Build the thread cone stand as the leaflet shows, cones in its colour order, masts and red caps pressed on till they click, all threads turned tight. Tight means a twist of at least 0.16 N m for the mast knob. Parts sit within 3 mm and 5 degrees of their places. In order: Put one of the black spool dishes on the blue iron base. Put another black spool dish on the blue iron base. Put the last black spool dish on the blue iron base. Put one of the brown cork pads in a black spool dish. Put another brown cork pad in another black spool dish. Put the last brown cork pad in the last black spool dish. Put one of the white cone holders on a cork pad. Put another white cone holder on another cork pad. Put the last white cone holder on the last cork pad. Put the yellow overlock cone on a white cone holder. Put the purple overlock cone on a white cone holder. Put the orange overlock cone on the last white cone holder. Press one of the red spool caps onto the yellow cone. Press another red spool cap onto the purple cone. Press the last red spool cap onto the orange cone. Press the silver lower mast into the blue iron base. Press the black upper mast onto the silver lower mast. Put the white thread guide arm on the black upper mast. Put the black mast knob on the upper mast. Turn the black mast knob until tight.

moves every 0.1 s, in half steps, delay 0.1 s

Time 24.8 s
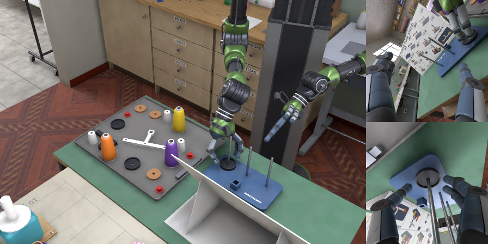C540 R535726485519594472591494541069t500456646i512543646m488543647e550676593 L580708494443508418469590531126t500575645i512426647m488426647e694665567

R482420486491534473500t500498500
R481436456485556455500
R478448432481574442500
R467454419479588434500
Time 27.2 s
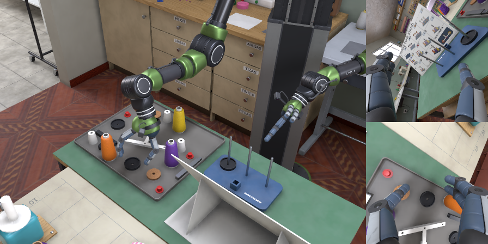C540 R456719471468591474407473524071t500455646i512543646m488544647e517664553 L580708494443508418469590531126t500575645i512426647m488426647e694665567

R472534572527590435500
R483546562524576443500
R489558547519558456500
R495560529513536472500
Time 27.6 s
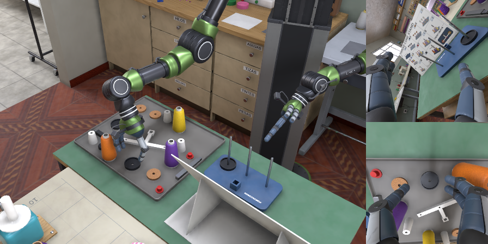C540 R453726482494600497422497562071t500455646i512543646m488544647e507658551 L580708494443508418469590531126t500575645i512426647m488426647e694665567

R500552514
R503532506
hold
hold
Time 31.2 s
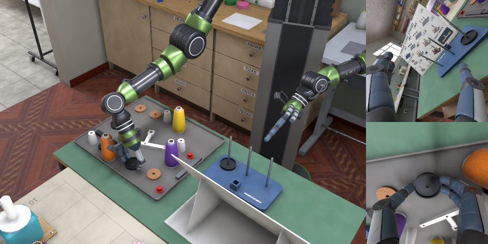C540 R452740483499600500427500568049t500467644i512532646m488534646e502653547 L580708494443508418469590531126t500575645i512426647m488426647e694665567

R502462502t500531489
R500436502
R502416504
R502406502
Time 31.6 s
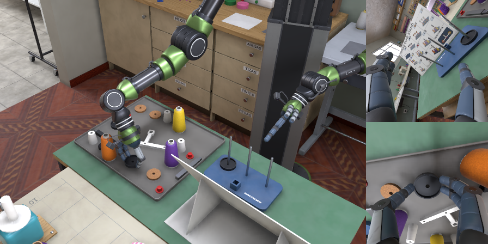C540 R452732483500600499427500568049t500467644i512532646m488534646e505656550 L580708494443508418469590531126t500575645i512426647m488426647e694665567

R506404501
R508404501
R528412499
R560426493
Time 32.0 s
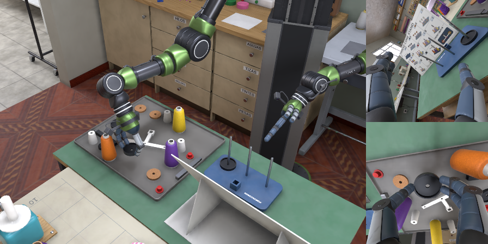C540 R454716483500600499427500568049t500467644i512532646m488534646e507658552 L580708494443508418469590531126t500575645i512426647m488426647e694665567

R599444489
R635458485
R657466480
R667470479
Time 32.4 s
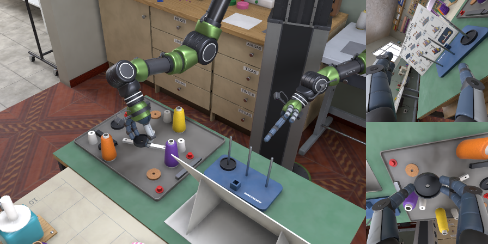C540 R469709481499600499427500568049t500467644i512532646m488534646e519665555 L580708494443508418469590531126t500575645i512426647m488426647e694665567

R667472479
R667474479
R665474480
R667474481
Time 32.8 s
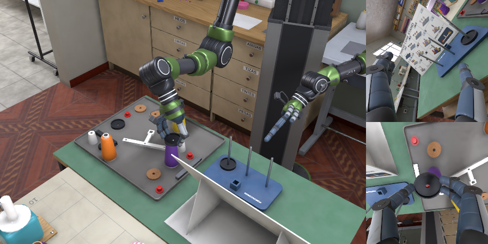C540 R499704477499600500427499568049t500467644i512532646m488534646e532670559 L580708494443508418469590531126t500575645i512426647m488426647e694665567

R667472481
R667472481500500498500
R667472479
R667472479
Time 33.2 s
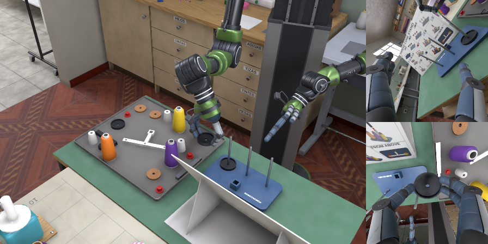C540 R523700473499600500427499568049t500467644i512532646m488534646e541672562 L580708494443508418469590531126t500575645i512426647m488426647e694665567

R655480481
R637494485
R603510488
R564522495
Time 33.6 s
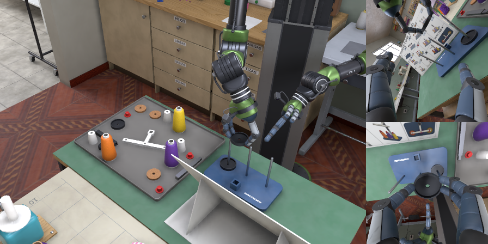C540 R550698469499600500427499568049t500467644i512532646m488534646e546673562 L580708494443508418469590531126t500575645i512426647m488426647e694665567

R530522499
hold
hold
hold
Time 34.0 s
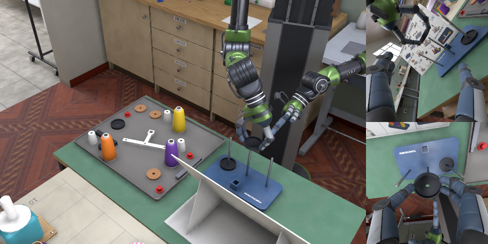C540 R554701469500600500427500568049t500467644i512532646m488534646e547673563 L580708494443508418469590531126t500575645i512426647m488426647e694665567

R500500502
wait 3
R498500504
hold
hold
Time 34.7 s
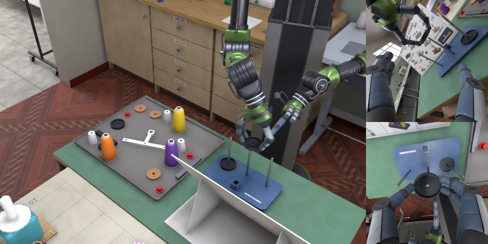C540 R554701469500600500427500568049t500467644i512532646m488534646e547673563 L580708494443508418469590531126t500575645i512426647m488426647e694665567

hold
R498500502t500528492i500475493m500476494
R496500500t500522495i500480495m500481495
R494504501t500518496i500483496m500484496
R494510501t500515497i500486497m500486497
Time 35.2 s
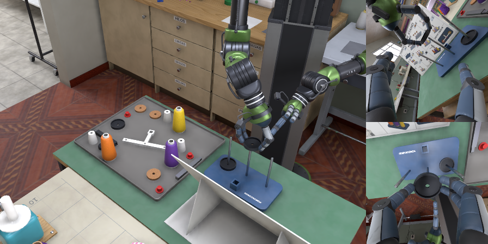C540 R553701469500600500427500568050t500466645i512532646m488534646e547673563 L580708494443508418469590531126t500575645i512426647m488426647e694665567

R496520500t500513498i500487498m500488498
R498528502t500512499i500489498m500489498
R498538502502500500500t500511499m500490498
R498546502504500498500i500490498m500491498
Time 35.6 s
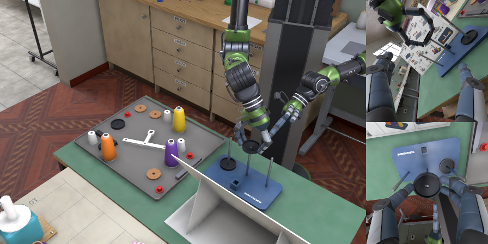C540 R553705469500600500427500568051t500465646i512532646m488534646e547673564 L580708494443508418469590531126t500575645i512426647m488426647e694665567

R498550500511500493500t500511498i500491498
R498550498517500488500t500510499m500492499
R498550496524500483500
R498550496528500481500i500492499m500493499
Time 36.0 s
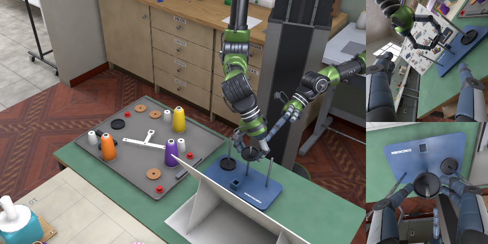C540 R553715469507599511427498568051t500465646i512532646m488534646e546672561 L580708494443508418469590531126t500575645i512426647m488426647e694665567

R498550496530500481500t500510498
R498552498528500483500
R498560500521500488500
R500568502513500490500
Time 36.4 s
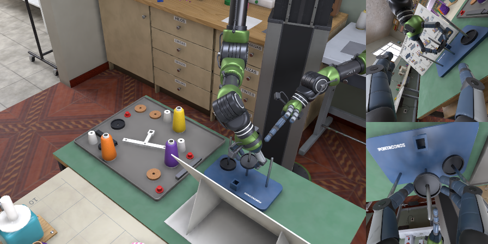C540 R552724468516595525426495567051t500465646i512533647m488534646e544669552 L580708494443508418469590531126t500575645i512426647m488426647e694665567

R500572502
R500568504
R500554504500500500500
R500538504
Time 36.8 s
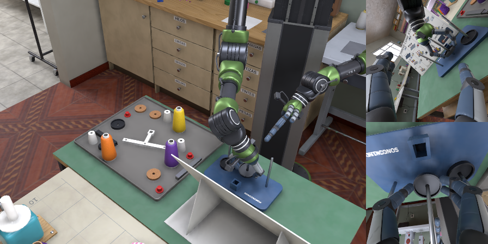C540 R552735468518595527426495567051t500465645i512533646m488534646e543668549 L580708494443508418469590531126t500575645i512426647m488426647e694665567

hold
R502510504
hold
R500502502
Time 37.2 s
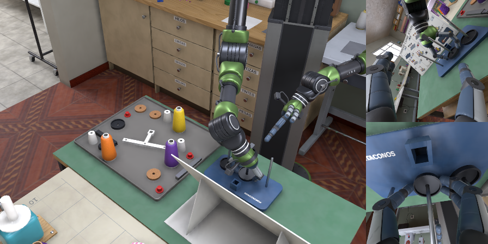C540 R552736468518595527426495567051t500465645i512533646m488535646e543668549 L580708494443508418469590531126t500575645i512426647m488426647e694665567

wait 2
R500502502502498500500t500504499i500496499m500496499
R500500502502496500500t500499500i500499500m500499500
Rt500498500i500501500m500501500
R500496502t500497500i500503500m500503500
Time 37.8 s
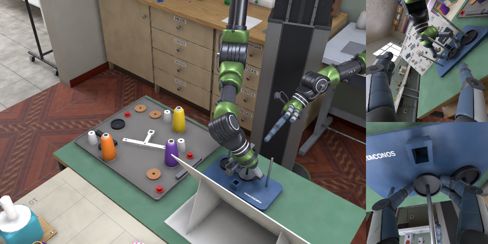C540 R552736468518594528425494566053t500464645i512533646m488535646e543668549 L580708494443508418469590531126t500575645i512426647m488426647e694665567

R500482502t500496500i500504500m500504500
R500462502t500492500i500509500m500508500
R500430502m500506500
R500406504
